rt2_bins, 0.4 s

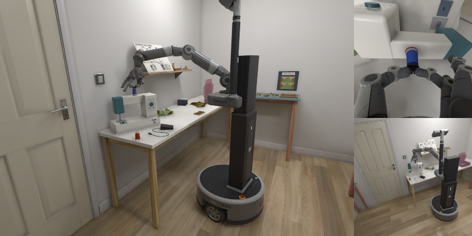R 736 415 346, 43 -4 -90, 26 96 8, 9, tips 0 -18 156, 30 94 176, 0 15 159, -30 95 176. Base. Camera -646 1466 533, 63 -73 -27, -77 -64 -3

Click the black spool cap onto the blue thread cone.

0 128 129 131 128 130 127 234 128 116 132 128 128 128 128 148 138 128 128 128 128 128 128
